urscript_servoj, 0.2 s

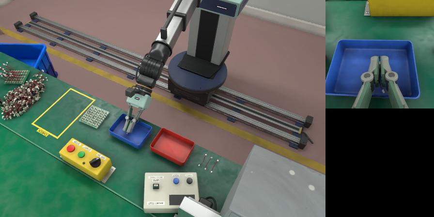R joints -8 82 154 139 -8 -27 -170, 974 109 22, 82 4 -57, 5 -100 0, 2. Torso joints 517. Camera 1376 473 786, -55 -31 -78, -49 87 0
servoj([-0.1325, 1.4307, 0.154, 0.139, -0.1385, -0.4784, -2.9728])
rq_move(249)
set_torso([0.517])

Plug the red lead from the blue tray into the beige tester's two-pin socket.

servoj([-0.1329, 1.4285, 0.155, 0.140, -0.1377, -0.4847, -2.9741])
rq_move(255)
